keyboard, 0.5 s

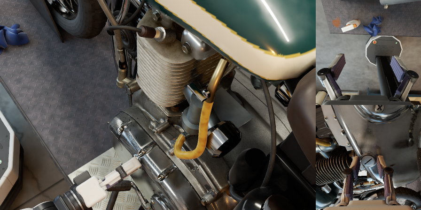R 10 894 344, 80 0 60, -13 97 18, 38. L -510 731 1039, 0 100 0, 60 0 -80, 96. Camera 1719, 7 87 49, 100 -8 0

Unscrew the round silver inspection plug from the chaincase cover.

R> d1 x20
